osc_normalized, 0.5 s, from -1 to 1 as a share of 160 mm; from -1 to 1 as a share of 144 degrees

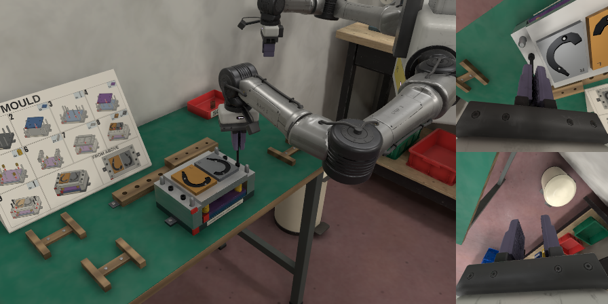R 523 -212 186, 0 1 -100, 28 -96 -1, 28. L 503 375 158, -2 4 -100, 93 37 -1, 6. Base. Camera 312 1278 754, 19 -80 -56, -97 -24 1

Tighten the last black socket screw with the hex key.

[0.000, 0.000, 0.000, 0.000, 0.000, 0.000, 0.41, -0.001, 0.000, -0.032, 0.000, 0.000, 0.000, 1.00, 0.000, 0.000, 0.000]
